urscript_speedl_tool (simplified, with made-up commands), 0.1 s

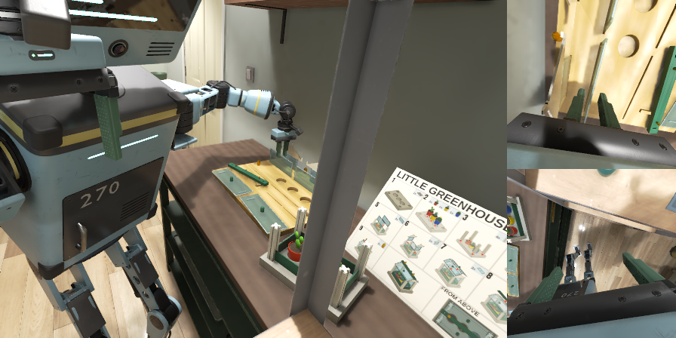R -189 134 251, 0 100 0, -50 0 -86, 110. L 166 500 1188, 0 100 0, -87 0 -49, 26. Base. Camera 600, 3 44 90, 100 -7 0

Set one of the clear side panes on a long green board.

right: speedl(in_tool([0.000, 0.000, 0.000, 0.00, 0.00, 0.00]), a=5)
right: rq_move(0)
left: speedl(in_tool([-0.001, -0.002, 0.036, 0.00, 0.00, 0.00]), a=5)
left: rq_move(196)
set_base([0.000, 0.000, 0.00])
